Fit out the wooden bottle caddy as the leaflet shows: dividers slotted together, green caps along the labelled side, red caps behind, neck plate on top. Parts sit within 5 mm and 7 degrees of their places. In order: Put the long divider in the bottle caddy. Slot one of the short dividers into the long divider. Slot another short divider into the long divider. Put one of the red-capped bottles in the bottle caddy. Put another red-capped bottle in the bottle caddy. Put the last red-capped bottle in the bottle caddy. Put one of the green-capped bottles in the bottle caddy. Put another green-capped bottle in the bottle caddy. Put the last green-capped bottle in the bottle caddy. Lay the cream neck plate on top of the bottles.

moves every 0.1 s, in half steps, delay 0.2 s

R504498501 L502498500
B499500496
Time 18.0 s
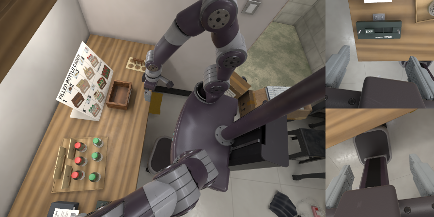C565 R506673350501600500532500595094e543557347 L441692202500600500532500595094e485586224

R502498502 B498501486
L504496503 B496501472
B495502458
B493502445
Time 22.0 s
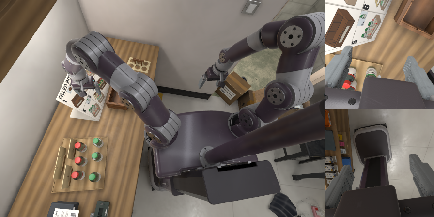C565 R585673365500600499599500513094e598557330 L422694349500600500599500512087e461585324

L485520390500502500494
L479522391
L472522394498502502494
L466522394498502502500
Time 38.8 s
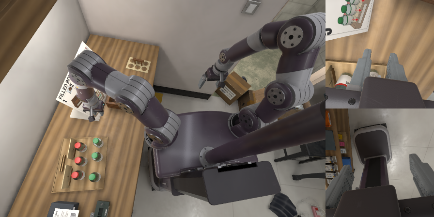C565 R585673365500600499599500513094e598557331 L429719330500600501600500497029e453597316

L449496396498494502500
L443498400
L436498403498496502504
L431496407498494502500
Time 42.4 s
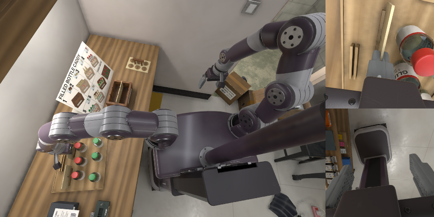C565 R585673365500600499599500513094e598557331 L395738282500600500600500506002e438625284

L502416498
L502406498500498500500
L506408501500494498500
L523422510500484498500
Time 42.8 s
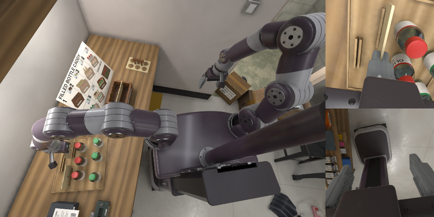C565 R585673365500600499599500513094e598557331 L395724282499600500600501506002e441610285

L541438521500476498500
L567462536500474498500
L585484550500472498500
L593496559500472498500
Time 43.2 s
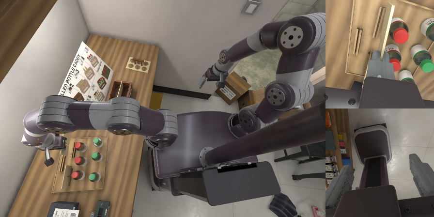C565 R585673365500600499599500513094e598557331 L400709285499600500598501518002e447596287

L592498567500470498500
L586498574500470498500
L581500581502468498500
L572500588502466498500
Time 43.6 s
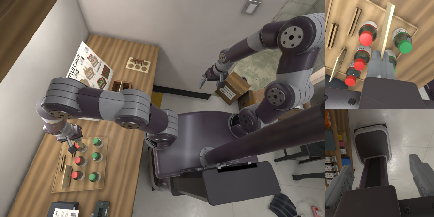C565 R585673365500600499599500513094e598557331 L419708298499600500592501539002e453588296

L562498594502466498500
L549498600502466498500
L538500604502466498500
L527498608502466500500
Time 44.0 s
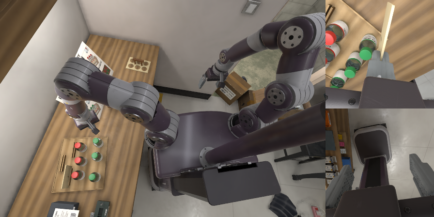C565 R585673365500600499599500513094e598557331 L433708316500600500580501559002e459586310

L523498612502466500500
L523498612502468498500
L525498612502468500500
L531498609502468500500
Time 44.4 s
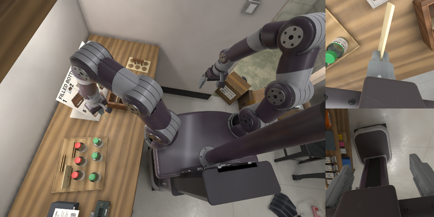C565 R585673365500600499599500513094e598557331 L439708341500600499561501579002e464588324

L536498608502470500500
L540498607504470501500
L545496603504470501500
L551496600502470498500
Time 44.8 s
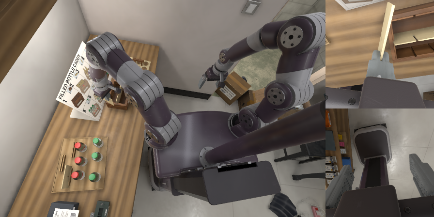C565 R585673365500600499599500513094e598557330 L445708361499600499545501589002e471591337

L552498599502472498500
L548508586502472500500
L540518570502474500500
L527526543502480500500
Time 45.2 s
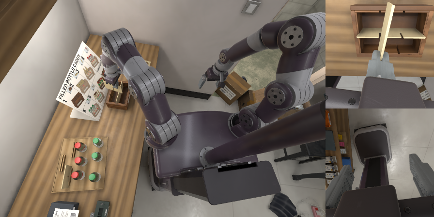C565 R585673365500600499599500513094e598557330 L456709383500600499522501597002e479596348

L513530519502486500500
L505520505
L502508500
hold
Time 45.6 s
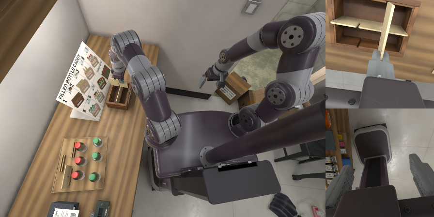C565 R585674365500600499599500513094e598557330 L459714389500600499512501599002e480602352

L502498498
hold
hold
hold
hold
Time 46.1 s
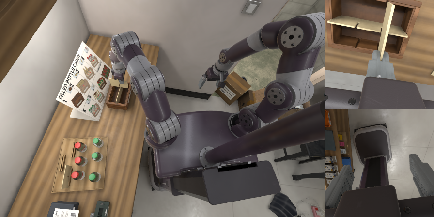C565 R585673365500600499599500513094e598557330 L459715390500600500512500599002e481602352

L500500498
L500504500
L502506500
L502508498
L502508498
L500510498
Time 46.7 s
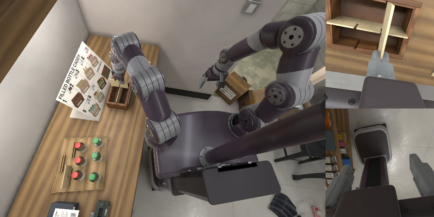C565 R585673365500600499599500513094e598557330 L459716390500600500512500599002e480603352

L502510498
L502510498
L502508498
L500508498
